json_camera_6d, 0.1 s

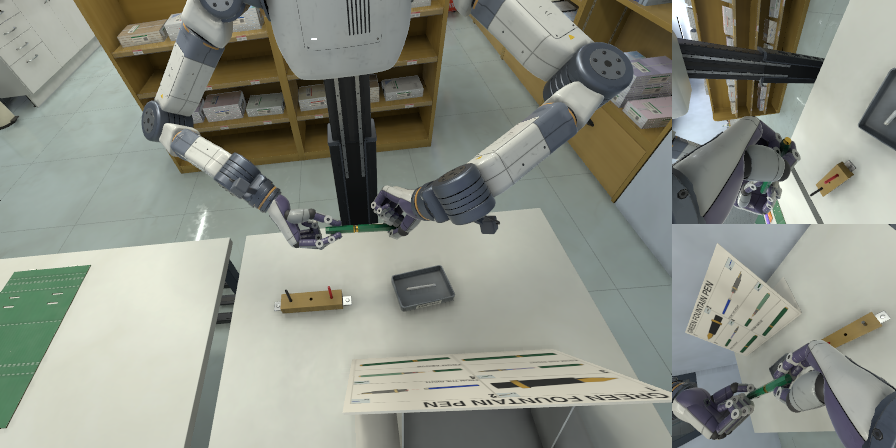R -3 10 680, 100 0 6, -1 99 14, 4, tips 14 37 124, 24 59 126, 6 52 124, -10 40 61, -21 40 55. L 92 18 685, -56 64 54, 2 65 -76, 0, tips 36 -57 107, 20 -42 63, 5 -40 64, -10 -37 59, -22 -37 55. Base. Camera 755, -11 -64 -76
{"right": {"position": [-0.003, 0.010, 0.680], "rotation": [0.057, 0.138, -0.989, -0.009, 0.990, 0.137], "gripper": 0.004, "thumb": [0.014, 0.037, 0.124], "index": [0.024, 0.059, 0.126], "middle": [0.006, 0.052, 0.124], "ring": [-0.010, 0.040, 0.061], "little": [-0.021, 0.040, 0.055]}, "left": {"position": [0.092, 0.018, 0.685], "rotation": [0.832, 0.412, 0.372, 0.016, 0.653, -0.757], "gripper": 0.000, "thumb": [0.036, -0.057, 0.107], "index": [0.020, -0.042, 0.063], "middle": [0.005, -0.040, 0.064], "ring": [-0.010, -0.037, 0.059], "little": [-0.022, -0.037, 0.055]}, "base": [0.000, 0.000, 0.000]}

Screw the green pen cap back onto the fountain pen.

{"right": {"position": [-0.003, 0.010, 0.678], "rotation": [0.067, 0.548, -0.834, -0.037, 0.836, 0.547], "gripper": 0.000, "thumb": [0.017, 0.053, 0.119], "index": [0.022, 0.049, 0.123], "middle": [0.006, 0.049, 0.122], "ring": [-0.010, 0.040, 0.059], "little": [-0.021, 0.040, 0.053]}, "left": {"position": [0.092, 0.017, 0.685], "rotation": [0.831, 0.414, 0.373, 0.014, 0.653, -0.757], "gripper": 0.000, "thumb": [0.029, -0.081, 0.079], "index": [0.019, -0.040, 0.063], "middle": [0.005, -0.040, 0.064], "ring": [-0.010, -0.038, 0.059], "little": [-0.022, -0.038, 0.054]}, "base": [0.000, 0.000, 0.000]}
